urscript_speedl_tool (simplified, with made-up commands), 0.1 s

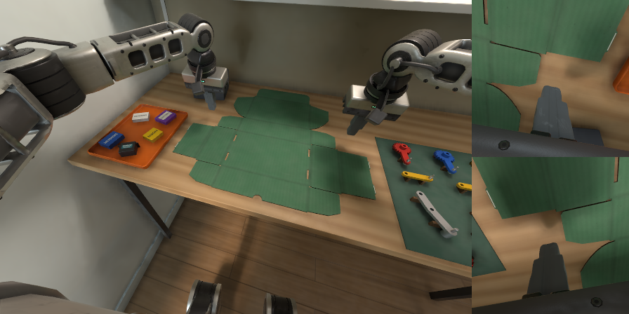R 315 329 387, 6 98 19, -96 0 28, 0. L -74 330 506, 6 98 19, -96 0 29, 0. Base. Head 9 49. Camera 391, 0 75 66, 100 0 0

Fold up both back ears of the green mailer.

right: speedl(in_tool([0.001, -0.004, 0.006, 0.00, 0.00, 0.00]), a=5)
right: rq_move(255)
left: speedl(in_tool([0.000, 0.000, 0.000, 0.00, 0.00, 0.00]), a=5)
left: rq_move(255)
set_base([0.000, 0.000, 0.00])
set_head([0.00, 0.00])
